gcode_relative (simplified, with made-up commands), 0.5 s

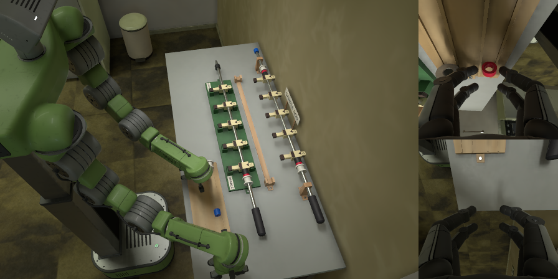R 460 -469 137, 0 2 -100, 100 1 0, 41, tips 19 -29 146, 18 29 147, -18 29 146, -18 -29 146. L 401 -29 38, -7 50 -86, -99 -14 0, 37, tips 19 26 146, 18 -26 147, -18 -26 147, -18 26 147. Base. Camera 373 -697 1231, 9 56 -82, 99 -17 -1

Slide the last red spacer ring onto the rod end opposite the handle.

T1 G91 G1 X0.0 Y0.0 Z0.0 A0.0 B0.0 C0.0 S41.6
T2 G91 G1 X-0.4 Y0.1 Z-1.3 A0.0 B0.0 C0.0 S19.9
T2 M100 (thumb) 0.0 -10.2 0.9
T2 M100 (index) 0.0 11.0 -0.3
T2 M100 (middle) 0.0 12.3 -0.1
T2 M100 (ring) 0.0 -11.3 -0.3
